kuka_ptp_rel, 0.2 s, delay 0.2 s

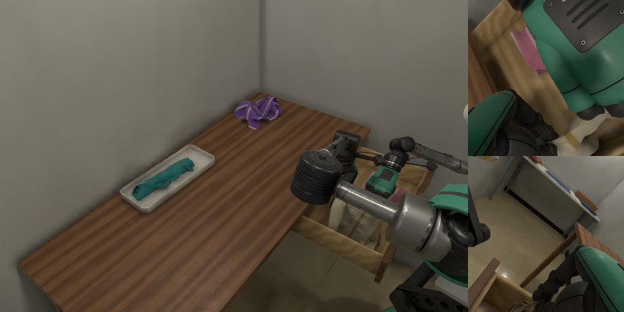R joints 22 34 -31 123 82 -80 -53, 320 -14 840, -7 28 -96, -21 94 28, 0, tips 12 36 125, 22 46 124, 8 50 126, -10 43 56, -22 42 51. L joints 107 24 -112 99 96 -60 -5, 438 12 842, -9 42 -90, -20 88 43, 0, tips 13 -38 125, 22 -49 125, 5 -50 126, -10 -43 56, -22 -42 51. Torso joints 221. Base. Camera -35 811 1708, 62 -47 -62, -63 -78 -4

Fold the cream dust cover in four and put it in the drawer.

R: PTP_REL {A1 -1.63, A2 0.98, A3 1.79, A4 -0.98, A5 1.11, A6 -0.36, A7 -2.69}
L: PTP_REL {A1 -1.37, A2 -2.55, A3 0.07, A4 -2.80, A5 -0.30, A6 0.37, A7 0.01}
